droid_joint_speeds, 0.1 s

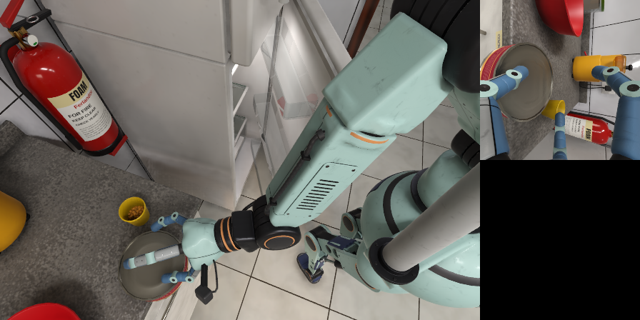R joints -80 39 121 11 -49 29, 105 635 984, 24 89 -39, 71 12 70, 100, tips 0 -58 146, 50 29 147, -51 29 147. Torso joints 288. Camera -58 523 1510, 47 -21 -86, -41 -91 0

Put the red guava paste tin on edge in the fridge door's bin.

[0.01, 0.01, 0.59, -0.21, -0.88, -0.39, 0.29, 0.000, 0.000, 0.000, 0.000, 0.000, 0.000, 0.000, 0.000, 0.000, 0.000]
